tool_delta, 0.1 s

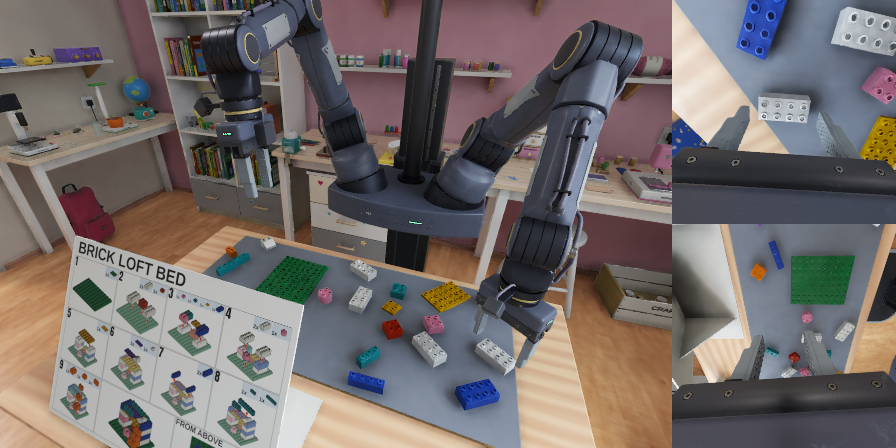R -145 253 563, 9 99 -9, 32 6 94, 45. L 300 502 409, 0 100 1, -54 -1 84, 77. Base. Camera 557, 0 51 86, 100 0 0

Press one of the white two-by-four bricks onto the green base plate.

R470516547495501468500 L500500500500500500500 B500500500
